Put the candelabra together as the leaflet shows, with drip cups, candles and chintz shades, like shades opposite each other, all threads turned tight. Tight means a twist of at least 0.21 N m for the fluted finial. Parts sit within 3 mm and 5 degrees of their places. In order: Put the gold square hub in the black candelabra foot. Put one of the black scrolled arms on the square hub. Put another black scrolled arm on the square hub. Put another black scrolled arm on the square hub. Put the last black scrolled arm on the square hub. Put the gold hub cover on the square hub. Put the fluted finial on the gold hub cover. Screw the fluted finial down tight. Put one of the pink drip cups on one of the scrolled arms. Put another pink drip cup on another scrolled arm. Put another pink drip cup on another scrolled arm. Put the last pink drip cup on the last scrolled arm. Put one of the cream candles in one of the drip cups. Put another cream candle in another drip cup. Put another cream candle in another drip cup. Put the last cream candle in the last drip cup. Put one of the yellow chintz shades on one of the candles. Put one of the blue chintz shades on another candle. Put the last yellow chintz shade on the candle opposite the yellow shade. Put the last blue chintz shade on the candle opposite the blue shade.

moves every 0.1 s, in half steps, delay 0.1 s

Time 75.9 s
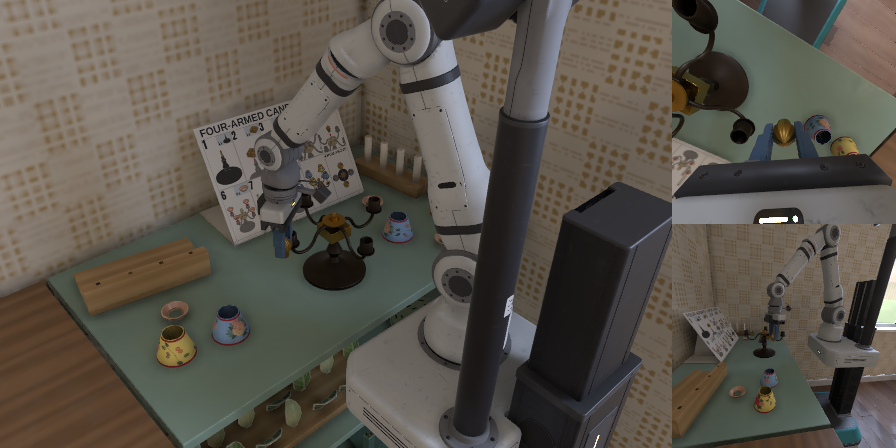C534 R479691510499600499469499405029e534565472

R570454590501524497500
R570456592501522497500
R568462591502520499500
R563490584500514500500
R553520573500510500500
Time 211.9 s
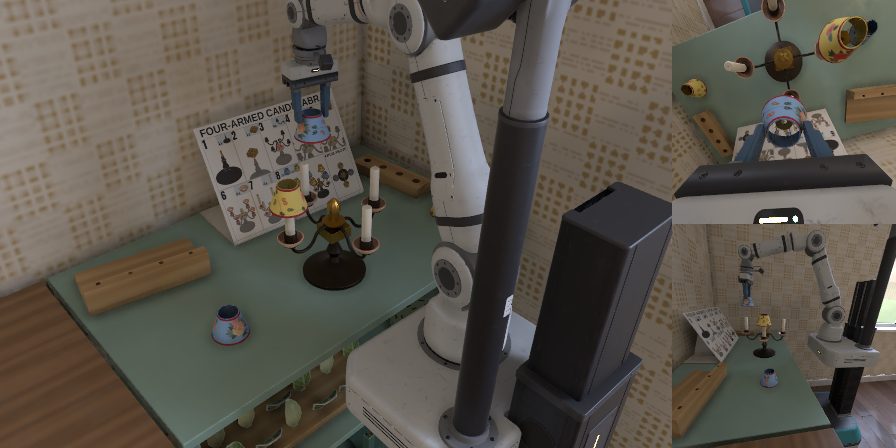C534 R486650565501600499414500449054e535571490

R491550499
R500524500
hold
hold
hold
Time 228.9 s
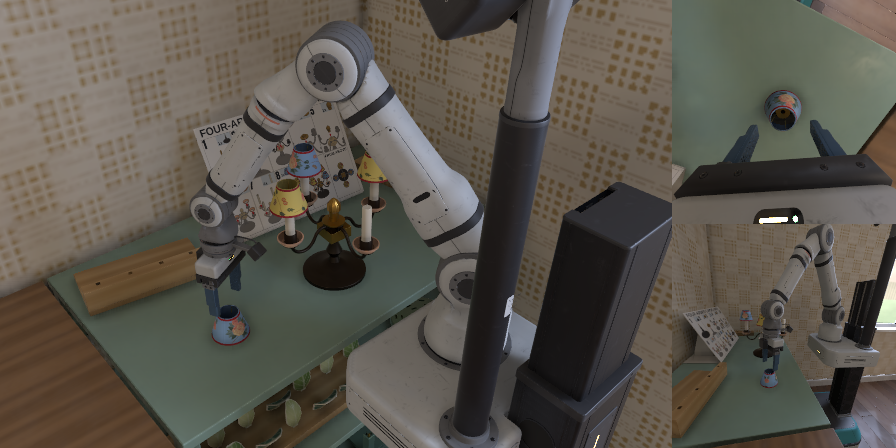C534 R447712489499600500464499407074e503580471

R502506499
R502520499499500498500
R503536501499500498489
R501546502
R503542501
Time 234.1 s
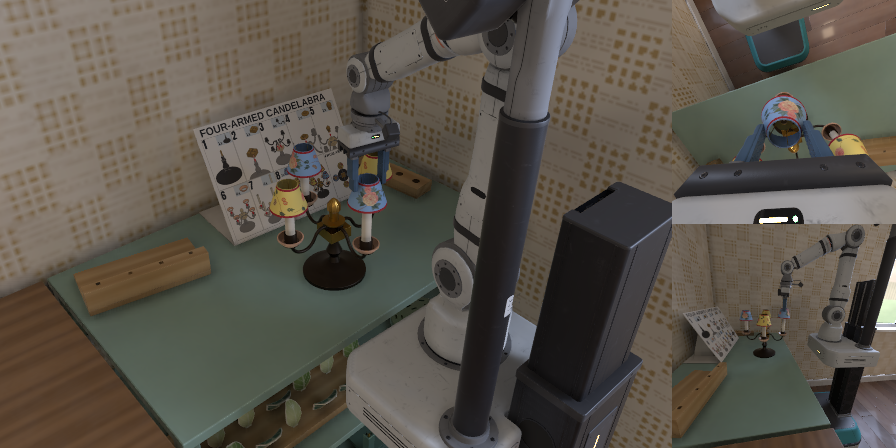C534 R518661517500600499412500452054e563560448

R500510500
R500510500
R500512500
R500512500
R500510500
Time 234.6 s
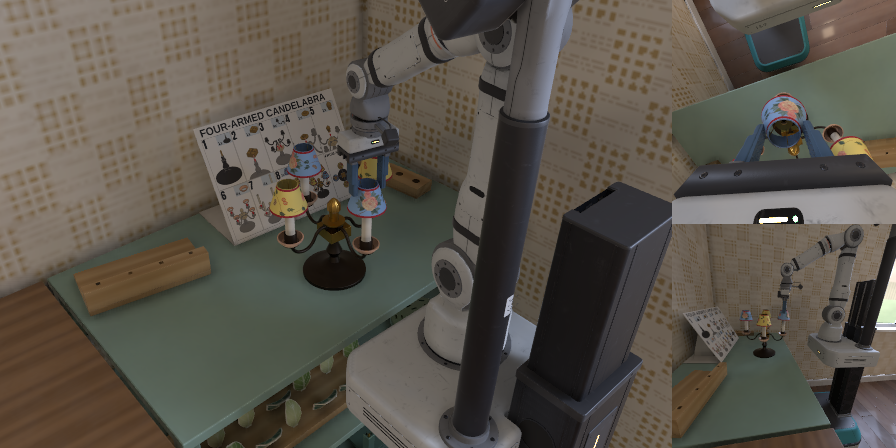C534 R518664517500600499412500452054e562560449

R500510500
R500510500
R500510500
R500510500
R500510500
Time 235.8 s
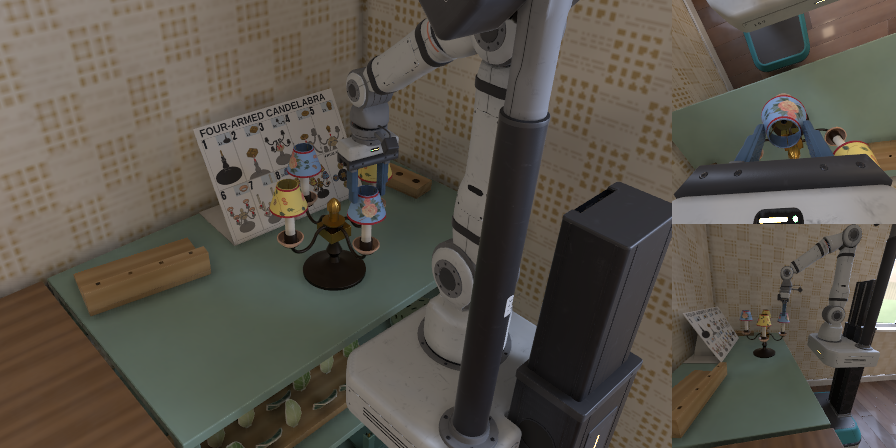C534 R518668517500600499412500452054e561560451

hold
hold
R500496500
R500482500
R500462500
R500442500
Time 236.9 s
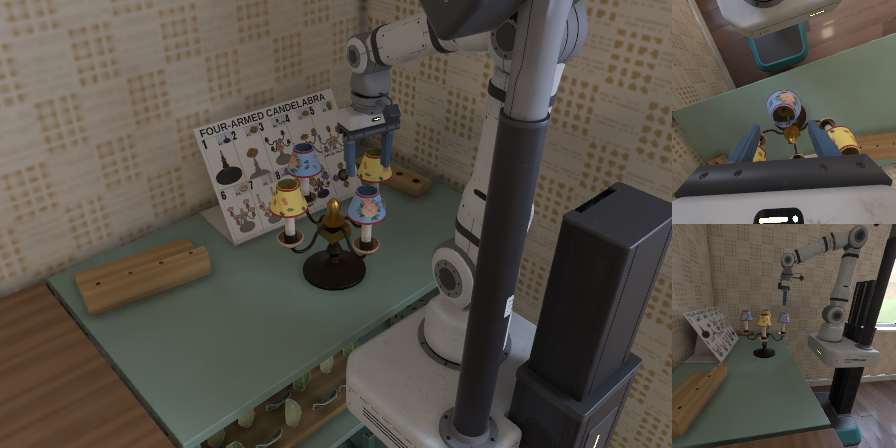C534 R518650517500600499412500452068e565560444

R500482500
R500494500
hold
hold
hold
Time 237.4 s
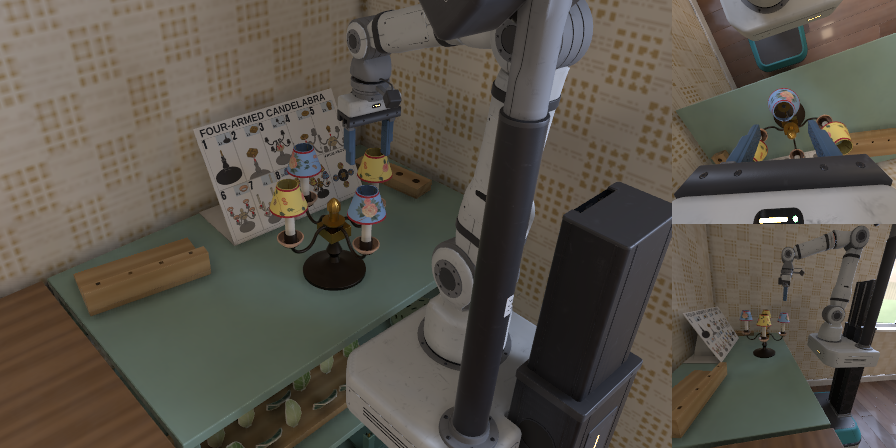C534 R518645517500600499412500452068e566561443

hold
hold
hold
hold
hold
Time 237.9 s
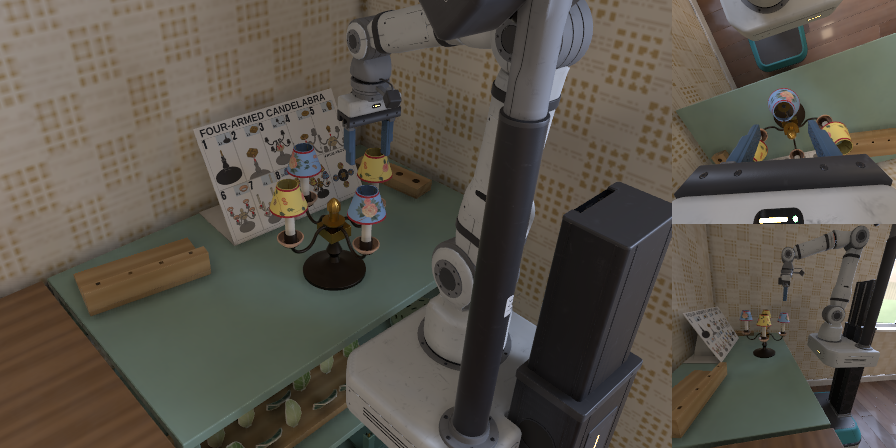C534 R518645517500600499412500452068e566561443

done
